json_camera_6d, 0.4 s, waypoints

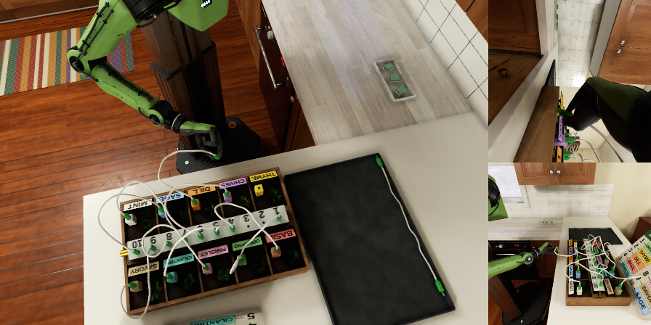R -91 -25 1028, 41 91 4, 90 -40 -17, 1, tips 15 36 124, 16 58 125, 6 44 63, -10 42 56. Base. Camera 1934, -2 -43 -90
{"arm": {"position": [-0.091, -0.025, 1.028], "rotation": [0.141, -0.103, 0.985, 0.901, -0.399, -0.171], "gripper": 0.001, "thumb": [0.015, 0.036, 0.124], "index": [0.016, 0.058, 0.125], "middle": [0.006, 0.044, 0.063], "ring": [-0.010, 0.042, 0.056]}, "base": [0.000, 0.000, 0.000]}

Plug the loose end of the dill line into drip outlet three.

{"arm": {"position": [-0.039, -0.028, 0.944], "rotation": [0.259, -0.079, 0.963, 0.878, -0.396, -0.269], "gripper": 0.000, "thumb": [0.016, 0.052, 0.118], "index": [0.019, 0.041, 0.118], "middle": [0.006, 0.044, 0.063], "ring": [-0.010, 0.042, 0.056]}, "base": [0.000, 0.000, 0.000]}
